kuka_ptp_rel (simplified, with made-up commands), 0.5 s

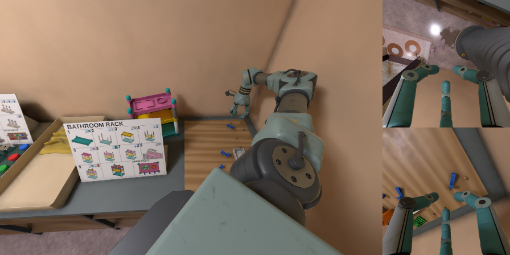R joints 103 89 -125 58 -99 90 -128, 277 -727 133, -1 12 -99, -41 -91 -10, 36, tips 0 -26 147, 23 13 147, -23 13 147. L joints 110 73 -80 136 -114 133 -72, 299 323 361, 0 0 -100, 0 -100 0, 34, tips 0 25 146, 21 -12 147, -21 -13 147. Torso joints 488. Base. Head -49 46. Camera 76 -63 675, 45 -53 -72, -76 -65 0

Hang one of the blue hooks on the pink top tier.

R: PTP_REL {A1 -22.77, A2 -5.92, A3 7.30, A4 -9.12, A5 17.74, A6 -9.02, A7 -0.91}
R: GRIP(36.2)
L: PTP_REL {A1 -0.54, A2 0.10, A3 0.64, A4 0.22, A5 -0.14, A6 0.20, A7 0.02}
